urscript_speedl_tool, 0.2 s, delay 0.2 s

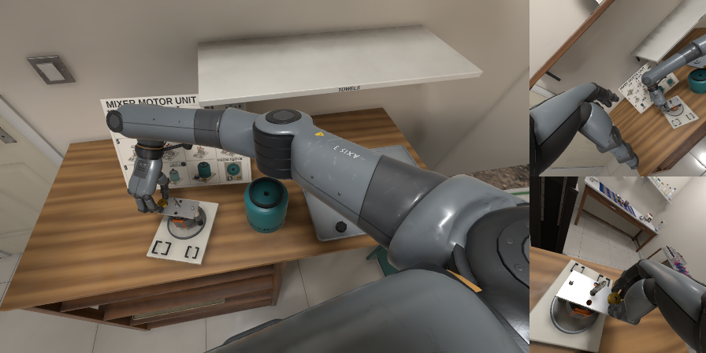R -282 563 332, 0 100 0, -34 0 -94, 19, tips 16 29 123, 25 64 125, 6 63 123, -13 40 65. L -423 104 136, -1 100 0, -1 0 -100, 96, tips 17 13 122, 29 -106 123, 6 -107 125, -18 -107 121. Base. Head -20 54. Camera 1590, 0 80 59, 100 0 0

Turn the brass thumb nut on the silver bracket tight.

speedl(in_tool([0.001, 0.001, 0.002, 0.02, 0.00, 1.60]), a=5) # right
rq_move(213) # right
set_thumb([-0.006, -0.033, 0.007]) # right
set_index([0.003, 0.025, 0.007]) # right
set_middle([0.000, 0.008, 0.000]) # right
set_ring([0.000, 0.000, 0.010]) # right
speedl(in_tool([0.000, 0.000, 0.000, 0.00, 0.00, 0.00]), a=5) # left
rq_move(0) # left
set_thumb([0.000, 0.000, 0.000]) # left
set_index([0.000, 0.000, 0.000]) # left
set_middle([0.000, 0.000, 0.000]) # left
set_ring([0.000, 0.000, 0.000]) # left
set_base([0.000, 0.000, 0.00])
set_head([0.00, 0.00])
